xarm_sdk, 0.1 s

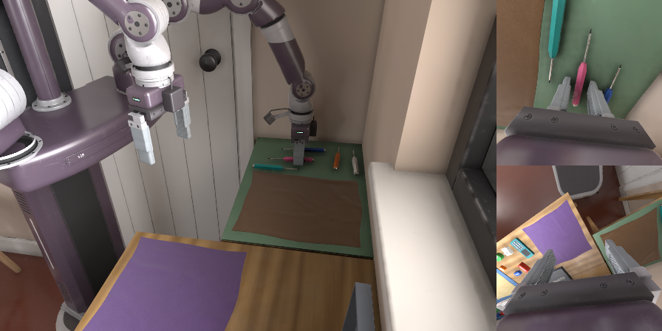R 353 -45 1021, 0 0 -100, 0 100 0, 94. L 443 385 775, 0 -1 -100, -41 91 -1, 34. Base. Camera 803 -486 1371, -44 71 -55, 86 50 -3
right.set_servo_cartesian([353.0, -45.3, 1021.3, -179.9, -0.1, -180.0])
right.set_gripper_position(850)
left.set_servo_cartesian([442.9, 385.4, 774.9, -179.7, -0.2, -155.9])
left.set_gripper_position(306)
base.move(0.0, 0.0, 0.0)

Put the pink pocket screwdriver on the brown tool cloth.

right.set_servo_cartesian([352.2, -46.0, 1021.5, -179.9, -0.1, -180.0])
left.set_servo_cartesian([442.5, 385.1, 768.1, -179.8, 0.2, -155.9])
base.move(-0.2, -0.3, 0.0)
